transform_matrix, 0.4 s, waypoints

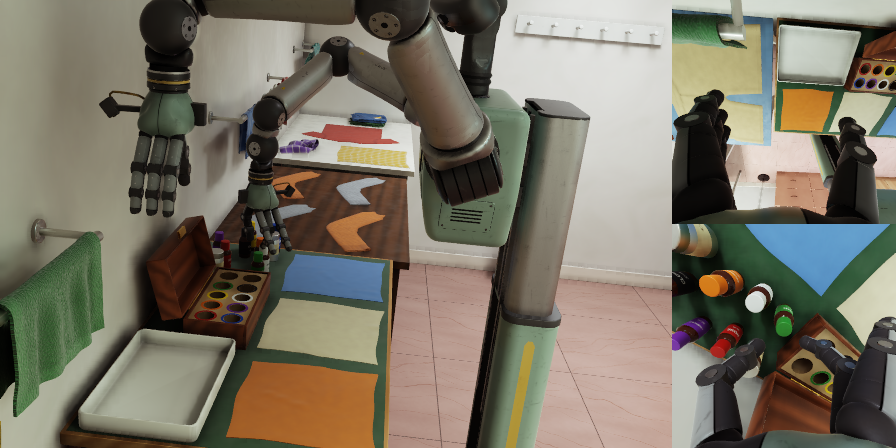R 502 -202 118, 0 1 -100, -71 71 0, 40, tips 0 -32 145, 23 100 132, 0 26 146, -23 100 132. L 522 424 423, 0 0 -100, 0 -100 0, 126, tips 0 76 145, 23 -74 147, 0 -74 147, -23 -74 147. Base. Camera 208 1389 733, 6 -94 -33, -99 -9 8
right matrix: -0.708 -0.706 0.005 0.502 -0.706 0.708 0.011 -0.202 -0.011 0.004 -1.000 0.118; gripper: 0.040; thumb: 0.000 -0.032 0.145; index: 0.023 0.100 0.132; middle: 0.000 0.026 0.146; ring: -0.023 0.100 0.132
left matrix: 1.000 0.000 -0.002 0.522 0.000 -1.000 -0.001 0.424 -0.002 0.001 -1.000 0.423; gripper: 0.126; thumb: 0.000 0.076 0.145; index: 0.023 -0.074 0.147; middle: 0.000 -0.074 0.147; ring: -0.023 -0.074 0.147
base: 0.000 0.000 0.000

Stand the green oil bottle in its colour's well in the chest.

right matrix: -0.709 -0.705 0.008 0.502 -0.705 0.709 0.012 -0.201 -0.014 0.003 -1.000 0.114; thumb: 0.000 -0.030 0.145; index: 0.023 0.103 0.128; middle: 0.000 0.027 0.147; ring: -0.023 0.102 0.130
left matrix: 1.000 0.000 -0.001 0.522 0.000 -1.000 -0.001 0.424 -0.001 0.001 -1.000 0.423
base: 0.000 0.000 -0.001
